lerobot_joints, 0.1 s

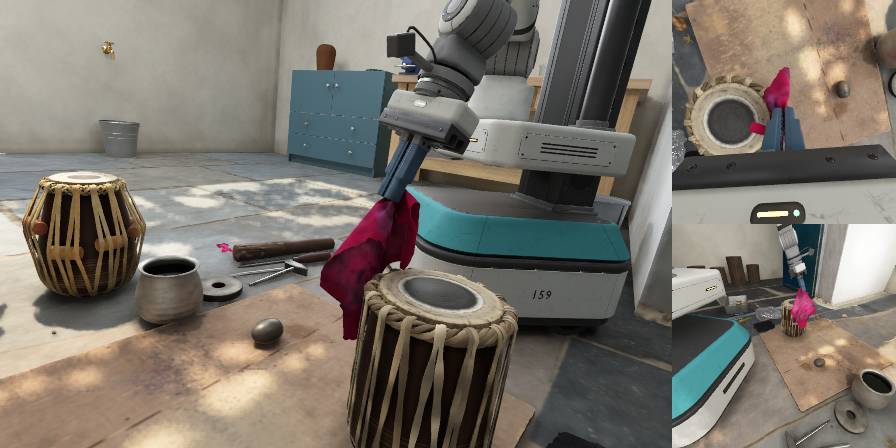R joints -55 47 104 -52 19 -106, 442 449 356, 36 7 -93, 47 -88 12, 2. Torso joints 59. Camera 587 908 433, -16 -95 -26, -98 14 10
{"j1.pos": -55.2, "j2.pos": 47.4, "j3.pos": 104.5, "j4.pos": -51.7, "j5.pos": 19.2, "j6.pos": -106.2, "grip.pos": 2, "t1.pos": 58.7}

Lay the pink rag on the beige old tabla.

{"j1.pos": -59.8, "j2.pos": 50.1, "j3.pos": 102.2, "j4.pos": -51.1, "j5.pos": 18.6, "j6.pos": -107.0, "grip.pos": 6, "t1.pos": 58.7}
